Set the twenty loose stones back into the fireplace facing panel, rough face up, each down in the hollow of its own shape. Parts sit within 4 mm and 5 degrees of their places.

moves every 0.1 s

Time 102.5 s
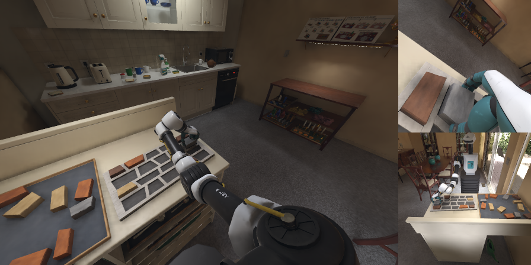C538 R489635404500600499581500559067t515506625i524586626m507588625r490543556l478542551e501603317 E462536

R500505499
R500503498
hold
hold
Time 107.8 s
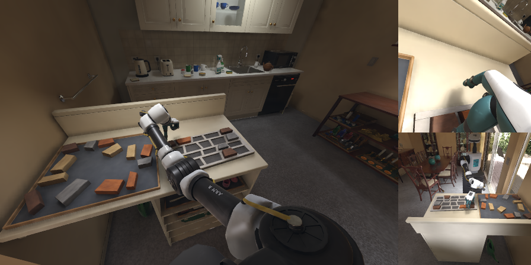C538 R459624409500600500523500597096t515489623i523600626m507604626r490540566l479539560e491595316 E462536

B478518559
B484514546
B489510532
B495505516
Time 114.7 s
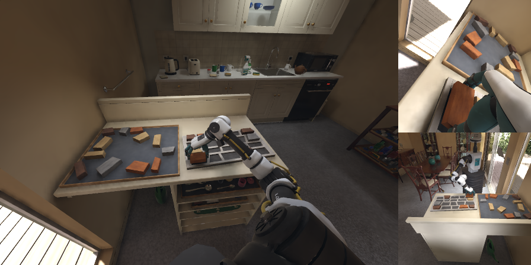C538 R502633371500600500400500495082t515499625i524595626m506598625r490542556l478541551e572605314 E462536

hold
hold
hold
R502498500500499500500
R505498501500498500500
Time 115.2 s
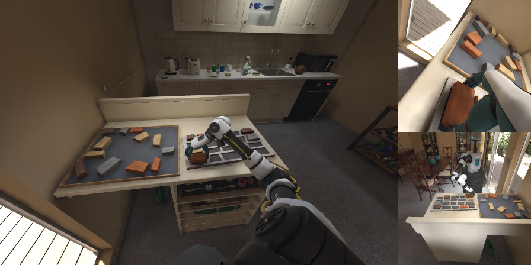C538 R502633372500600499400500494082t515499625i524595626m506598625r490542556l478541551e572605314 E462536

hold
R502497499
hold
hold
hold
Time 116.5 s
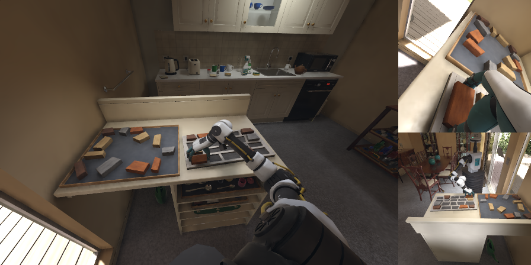C538 R504637372498600502400498493082t515499625i524595626m506598625r490542556l478541551e575604312 E462536

hold
R500500499t501540497i498480501m500478499r500501500
Rt500517501i499492501m500491500
Rt500499500i500501500m500501500r500499500
Rt500497500i500503500m500503500r500499500
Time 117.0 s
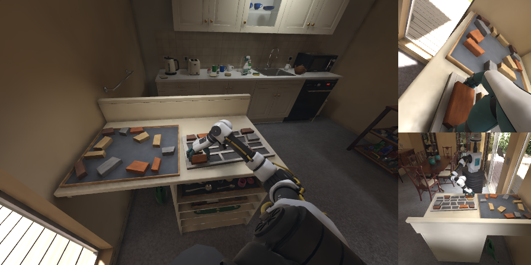C538 R504637372498600502400498493084t515498625i523596626m506599625r490543556l478541551e574605312 E462536

hold
R500499499
hold
R499496499
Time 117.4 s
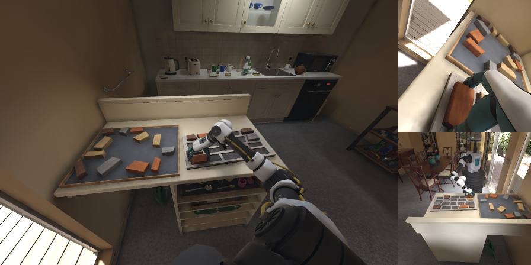C538 R504637372498600502400498493089t515496625i523599626m506601625r490542556l478541551e574605312 E462536

R499491499
R499483499
R500476501501500500500i500498500m500497500r500499507l501498506
R502474519t500505500i500495500m500498500r500498510l501498509
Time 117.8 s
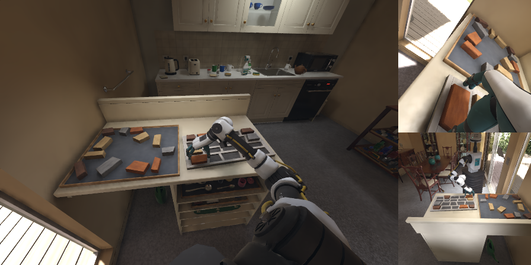C538 R503632372497600502400498493088t515496625i523598626m506601625r490541557l479541552e575602314 E462536

R504476543500501499500t500513501i500494501m500493500r500499507l500498506
R505482557498501498500t500504499i500497500m500495500r500500504l500500504
R504487556i500497500m500495500
R503491544499500498500t500498499i500499499m500495500
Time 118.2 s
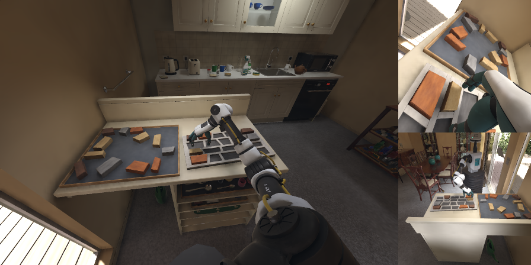C538 R506625391499600501400499494076t515503625i523593626m506595625r490540566l479539559e556601324 E462536

R502494523t500501500i500498500m500495500
Rt500507500m500497500
Rt501522499i500491500m500491499r500500498l500500498
Rt500503500i500499500m500497500r499500500l500499500
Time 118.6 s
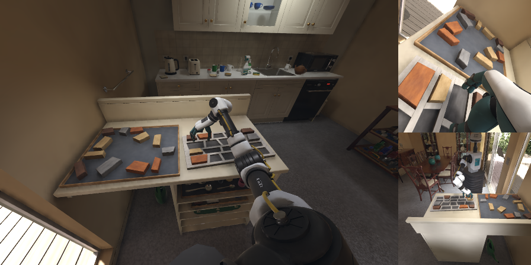C538 R506624397500600500400500494064t515510625i523589626m506589625r490540566l479539559e550598328 E462536

Rt500494500m500501500
Rr500500501l500500501 B501501506
B503503516
B506506530
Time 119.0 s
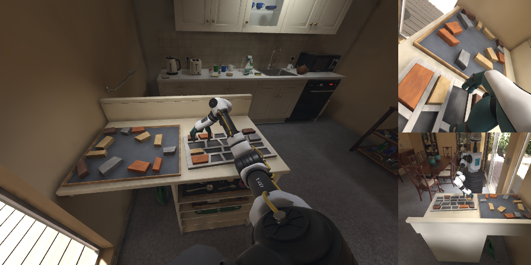C538 R506624397500600501400500494070t515505625i523590626m506590625r490540566l478539560e549598328 E462536

B509508542
B512510554
B513512564
B514514572
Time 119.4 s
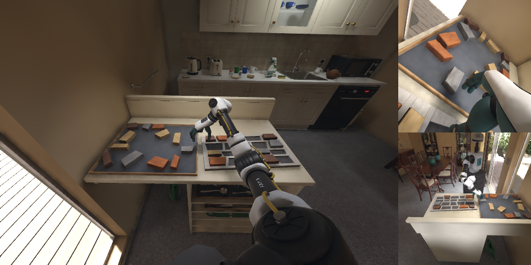C538 R506624397500600501400500494071t515504625i523590626m506590625r490540566l478539560e549598328 E462536

B515515577
B516516580
B516516581
B516516581
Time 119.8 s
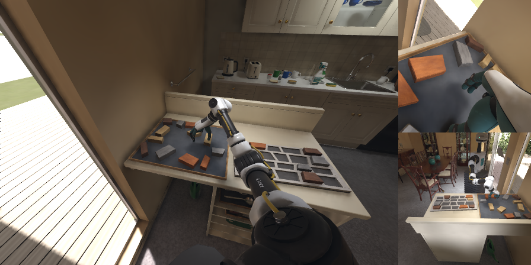C538 R506624397500600501400500494071t515504625i523590626m506590625r490540566l478539560e549598328 E462536

R500498498 B516515578
B515514572
B513513563
B510511554
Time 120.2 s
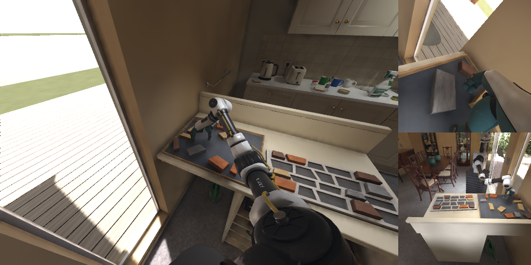C538 R506624397500600500400500494071t515504625i523590626m506590625r490540566l478539560e550598327 E462536

B508508544
B506506531
B504503518
hold
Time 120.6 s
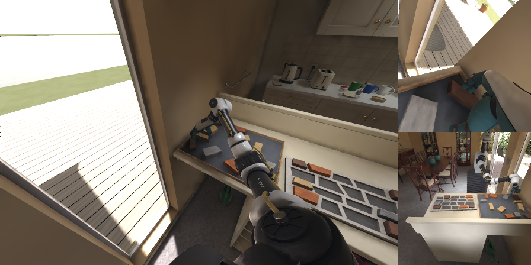C538 R507624397500600501400500494071t515504625i523590626m506590625r490540566l478539560e550598328 E462536

hold
hold
hold
hold
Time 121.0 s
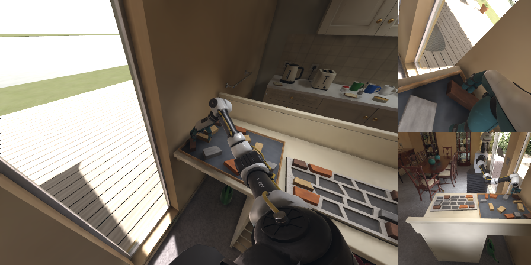C538 R506624397500600501400500494071t515504625i523590626m506590625r490540566l478539560e549598328 E462536

R495500501
R491502504
R485503507
R482503509500501500500
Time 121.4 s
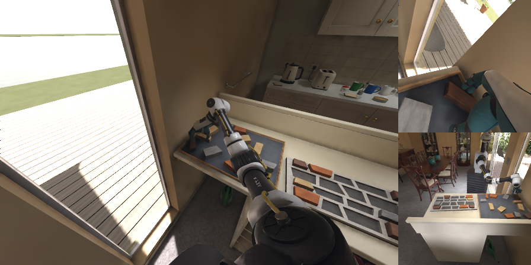C538 R503625399500600500400500494071t515504625i523590626m506590625r490540566l478539560e545597329 E462536

R482504508
R486505506
R493510502
R498515500
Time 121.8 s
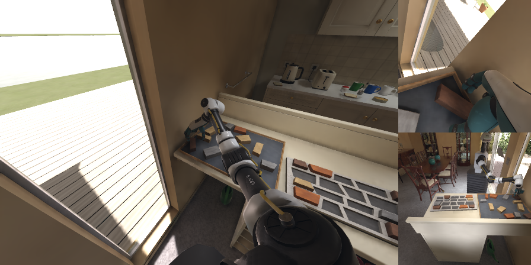C538 R498628402500600500400500495071t515504625i523590626m506590625r490540566l478539560e537596330 E462536

R501518498
R500516498500500500500
R500514498
R499510498
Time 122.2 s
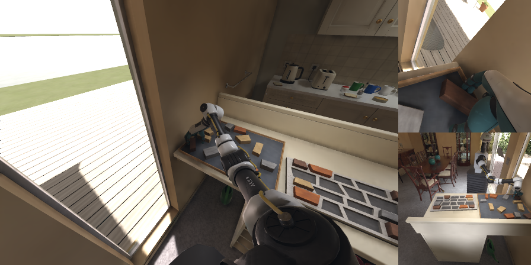C538 R498636402500600500400500495071t515504625i523590626m506590625r490540566l478539560e537598329 E462536

R500505498
hold
hold
hold
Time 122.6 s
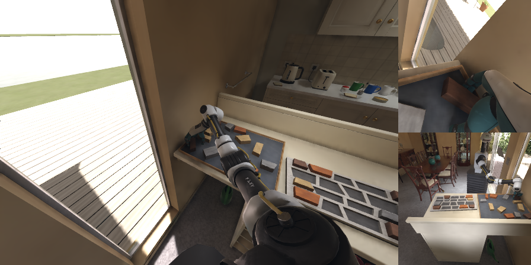C538 R498637402500600500400500495071t515504625i523590626m506590625r490540566l478539560e537599329 E462536

hold
Rt500511500i500491500m500488500
hold
Rt500510499i501491499m500492500
Rt500509500i501507500m500505500
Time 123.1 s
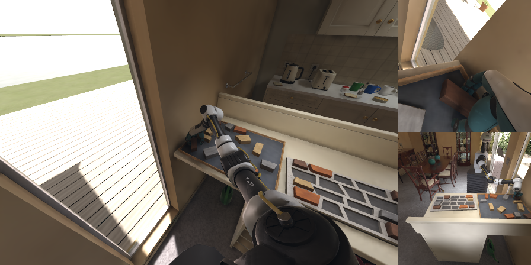C538 R498637402500600500400500495051t515515624i524581625m506581626r490540566l478539560e537599329 E462536

Rt500510500i500509500
Rt500509500
Rt500510500
Rt500502500i500499500m500497500
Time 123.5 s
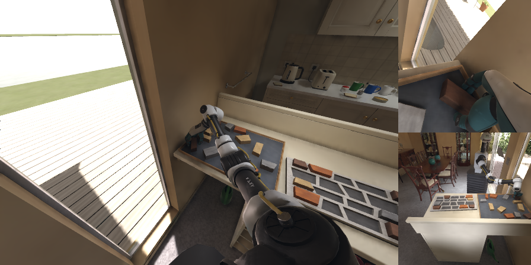C538 R498637402500600500400500495048t515526625i523590626m506587626r490540566l478539560e537598329 E462536

Rt501514496i500491500m500489498r500500498l501500498
Rt500503500m500490500r500500501l501500500
Rt500501500i500490499m500488500r500500501
Rt499492502i500489500m500502501l500500501
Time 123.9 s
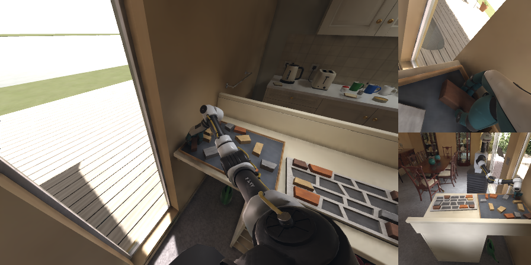C538 R498637402500600500400500495034t515530624i523580625m506577626r490540566l479539559e537598329 E462536

Ri500488500
Ri500488500
Rt501515496i499495499m500489498r500500498l500500499
Rt503532488i499489496m499479494r500500497l500500497
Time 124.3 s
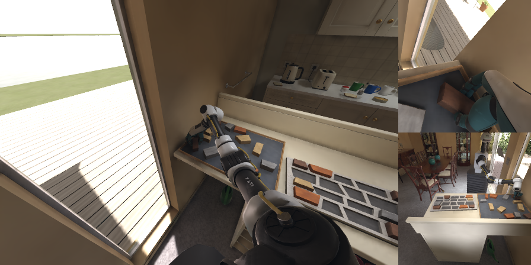C538 R498637402500600500400500495032t514527624i524573626m506575625r490540565l479539559e537598329 E462536

Rt506544479i498483494m499474492
Rt506539481i498479494m499481493r500500497l501500497
R498495498t506539481i498478494m500479493r500500497l501501498
R499491498t505539481l501501498
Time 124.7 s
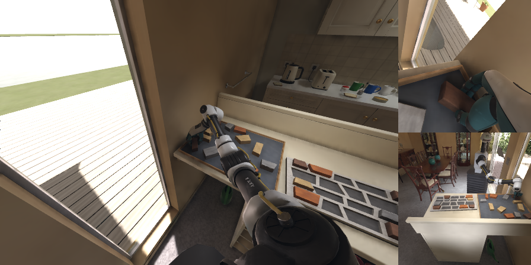C538 R498637402500600500400500495028t515530624i524573625m507573625r490540562l479540556e537599329 E462536

R499483499r500500497l500500498
R500473499l500500498
R501469498500502500500
R505473496500505500500r500501497l500501498
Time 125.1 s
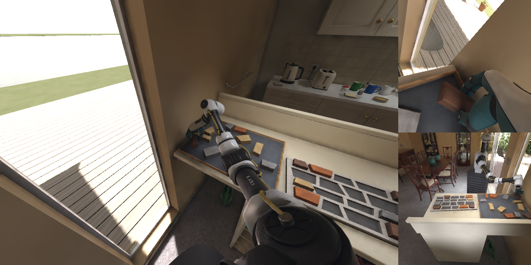C538 R498628402500600500400500497028t515530624i525573625m507573625r490540559l479540553e537597330 E462536

R510481496500512500500
R517486496500519500500
R521490496500526500500t506539480m498479492r499501499l500501499
R523494498500531500500
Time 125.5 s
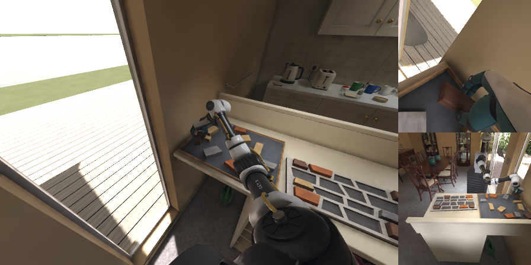C538 R505624401500600500403500525028t515530624i524573625m507573625r490541557l478541552e549600327 E462536

R522497501500535500500
R519497505500536500500r500501499
R515497509500536500500
R512498513500536500500
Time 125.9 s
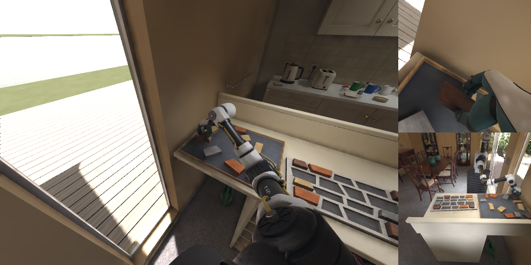C538 R512624405500600500426501568028t515530624i524573625m506573625r490542556l478542551e560603321 E462536

R510498516500534500500
R506497517500530500500
R504497515500524500500
R501498511500517500500
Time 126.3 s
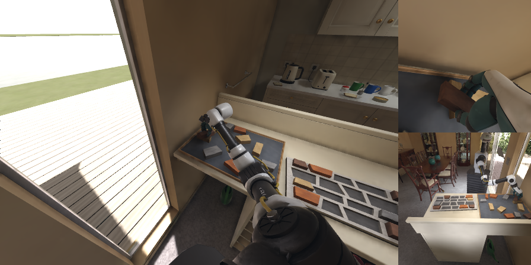C538 R515624411500600499457500590028t515530624i524573625m506573625r490542556l478542551e554606321 E462536

R501498506500510499500
R500497501
hold
R500497498501500500500
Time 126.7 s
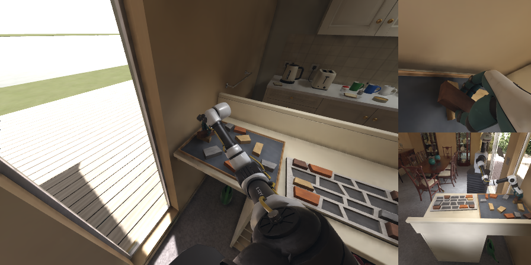C538 R515624412500600499463501593028t515530624i524573625m506573625r490542556l478542551e551607322 E462536

hold
hold
hold
B500500495
B499501485
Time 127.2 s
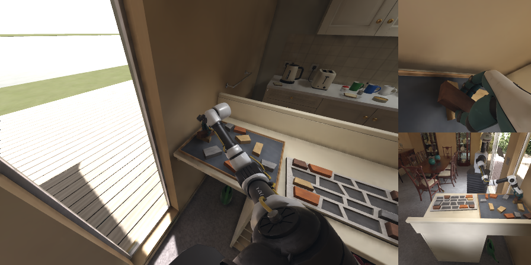C538 R515624412500600500463500593028t515530624i524573625m506573625r490542556l478542551e551607321 E462536

B498503473
B498504462
B497505452
B497505443
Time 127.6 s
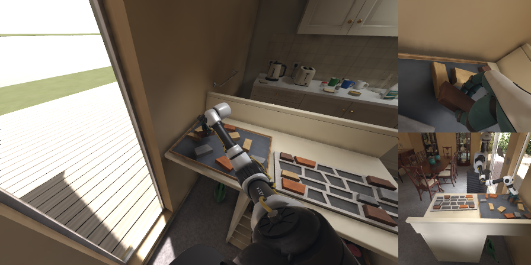C538 R515624412500600500463500593028t515530624i524573625m506573625r490542556l478542551e551607321 E462536

B496506435
B496507429
B496508422
B496508419
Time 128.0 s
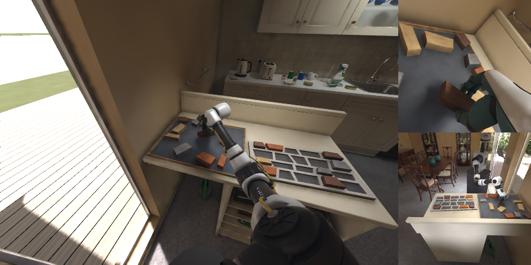C538 R515624412500600500463500593028t515530624i524573625m506573625r490542556l478542551e551607321 E462536

B496508416
B495509415
B495509415
B495508419
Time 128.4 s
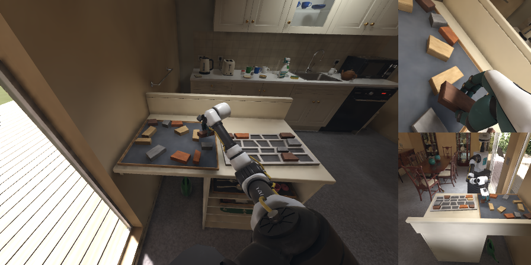C538 R515624412500600500463500593028t515530624i524573625m506573625r490542556l478542551e551607321 E462536

B496507422
B496507427
B497507434
B497506441
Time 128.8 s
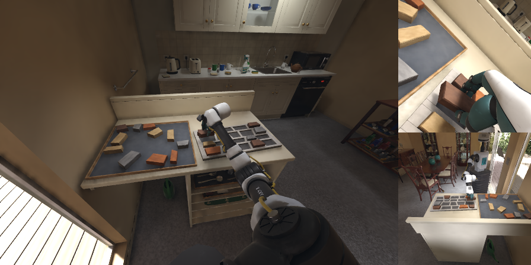C538 R515624413500600500463500593028t515530624i524573625m506573625r490542556l478542551e551607321 E462536

B497505451
B497504460
B498503472
B499501483
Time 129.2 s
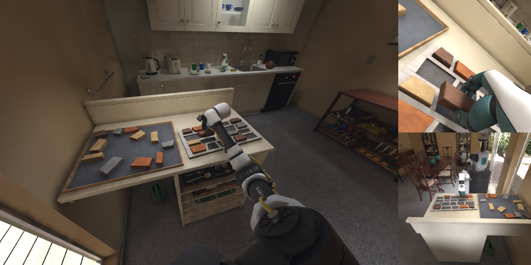C538 R515624413500600500463500593028t515530624i524573625m506573625r490542556l478542551e551607322 E462536

hold
hold
Rt506539481m499478491
hold
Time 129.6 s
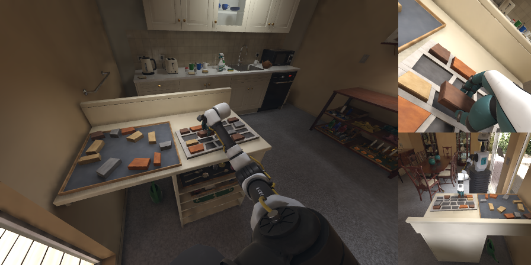C538 R515624413500600500463500593028t515530624i524573625m506573625r490542556l478542551e551607321 E462536

hold
hold
hold
hold
R500503499503499500500
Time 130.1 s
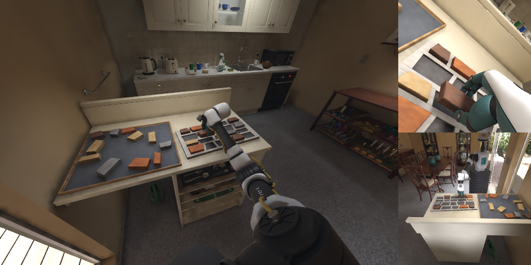C538 R515624412500600500463500593028t515530624i524573625m506573625r490542556l478542551e551607321 E462536

R501509499506498499500
R502514498506498499500
R501513499
R500510499
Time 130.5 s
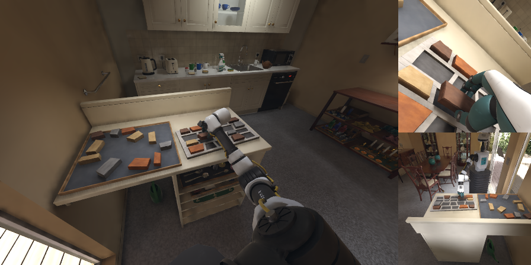C538 R515629413501600506461495592028t515530624i524573625m506573625r490542556l478542551e554610318 E462536

R499507499
R499502498
hold
R500497498501500500500
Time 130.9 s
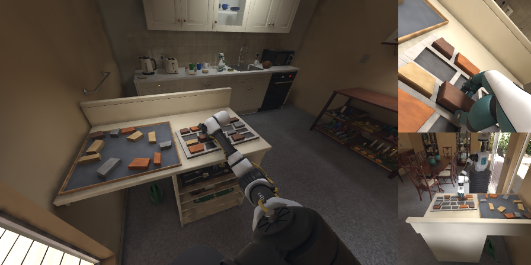C538 R515632413501600506461495592028t515530624i524573625m506573625r490542556l478542551e554610317 E462536

hold
R500497499
hold
R500499500
R500501499
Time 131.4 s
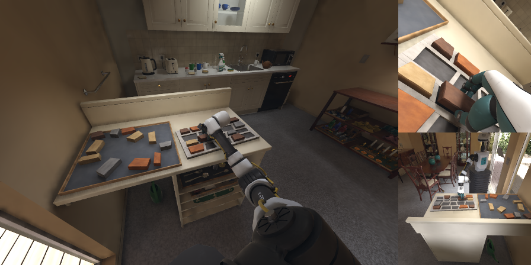C538 R515632413501600506461494592028t515530624i524573625m506573625r490542556l478542551e554611317 E462536

R500502499
R500502498
R500503498
R500504498
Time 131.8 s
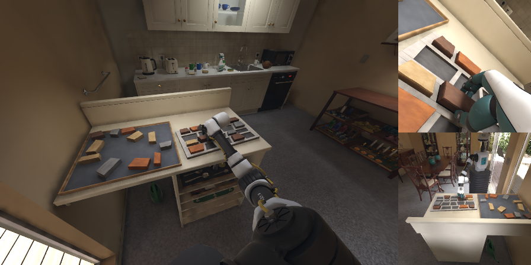C538 R515634413501600506461494592028t515530624i524573625m506573625r490542556l478542551e553611317 E462536

R500505499
R499503499
hold
hold
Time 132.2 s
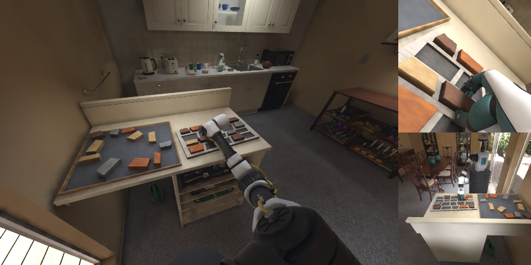C538 R515636413501600506461494592028t515530624i524573625m506573625r490542556l478542551e553612316 E462536

hold
R500497498
Rt503530488i497483496m500483494
Rt501511497i499494499m500494498
Rt500499500i500501500m500501500
Rt500497500i501503500m499503500
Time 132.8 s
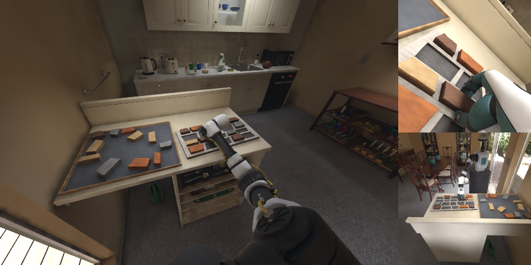C538 R515636413501600506461494592031t515528624i524574625m506574625r490542556l478542551e553612316 E462536

Rt500497500i500504500m500504500
Ri500503500
Rt500497500i500501500r500500501
R500496499t500494500i500497500m500498500r500498503l500498504
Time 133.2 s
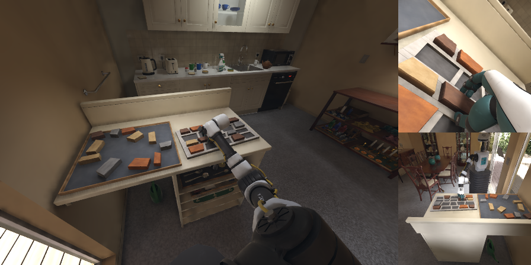C538 R515636413501600507461494592037t515525624i524578625m506577625r490542556l478542551e553612317 E462536

R500491499i500496500m500496500r500498506l500499503
R500483499r500499504l501497504
R499476498t500496500i499500500m500500501r500500503l501499504
R494475495500497500500i500501500r500500502l501499504
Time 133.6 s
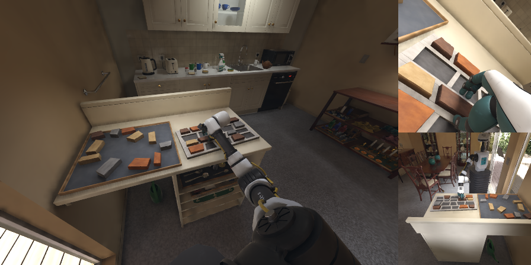C538 R515631413501600506461494592039t515520624i524574625m506574625r490541562l479539556e553610318 E462536

R487477491500493499500m500502500r500500502
R475483483499485499500i500501500r500500502
R463487476499479499500r500500502l500500501
R452492470499473499500r500500502l500500501
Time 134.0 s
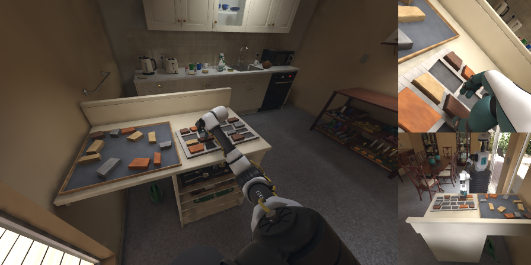C538 R507625408501600506445496583043t515518624i524576625m506576625r490540564l479539559e551610319 E462536

R445495466499469499500r500500502
R443498465499467499500
R442498464498467500500
R443498465498467499500
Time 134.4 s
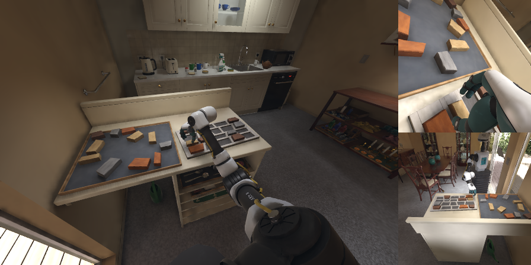C538 R485624395500600505415498553043t515518624i524576625m506576625r490540566l479539559e537613318 E462536

R443498464498467499500
R443498465498467500500
R444498465498468500500
R448497468498470500500
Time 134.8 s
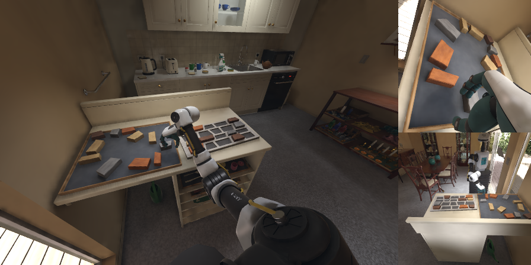C538 R462624381500600502401499510043t515518624i524576625m506576625r490540566l479539559e518612317 E462536

R455498471499474499500
R467498479499481500500
R480498486499488500500
R491498494
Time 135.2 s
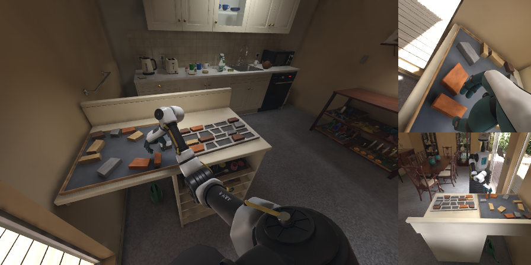C538 R449624372500600500402500482043t515518624i524576625m506576625r490540566l479539559e505608315 E462536

R498499497500498500500
R500498499
hold
hold
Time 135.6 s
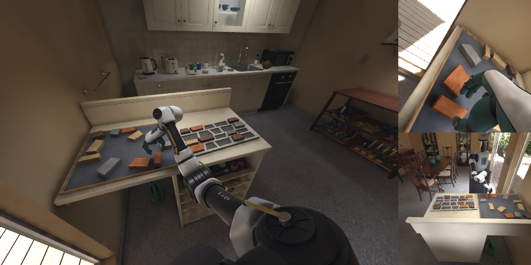C538 R448624372500600500402500480043t515518624i524576625m506576625r490540566l479539559e504607315 E462536

R500504499
R500511499
R501517499
R500518499
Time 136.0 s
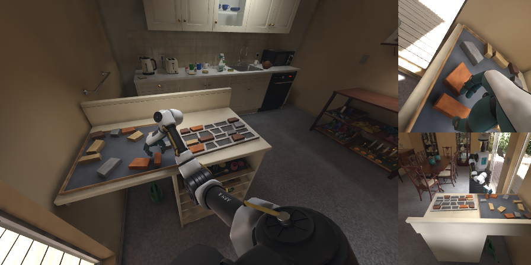C538 R448629372500600500402500480043t515518624i524576625m506576625r490540566l479539559e504608315 E462536

R500518499
R500517499
R500514499500500500500
R500511498
